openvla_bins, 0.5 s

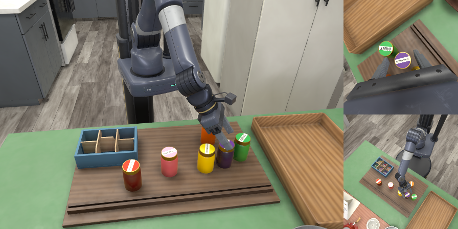R 179 73 815, 56 74 37, -23 57 -79, 70. Base. Camera 662, 0 -81 -58

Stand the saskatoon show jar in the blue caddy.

127 148 142 128 128 128 163 128 128 128
